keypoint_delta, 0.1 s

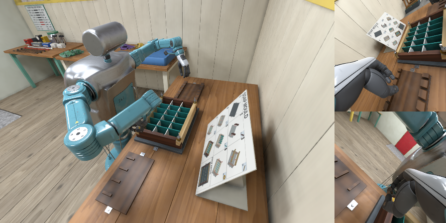R -193 550 538, 0 100 0, -95 0 33, 4, tips 17 33 106, 18 59 108, 6 44 64. L 81 490 1008, 0 100 0, -55 0 84, 18, tips 15 -30 124, 21 -63 126, 4 -63 125. Base. Camera 660, -4 63 78, 100 7 0

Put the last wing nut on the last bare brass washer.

R497499534497500510503500495t501504498i501493496m500501499 L500500500498499504503499496t500500500i500499500 B500500500
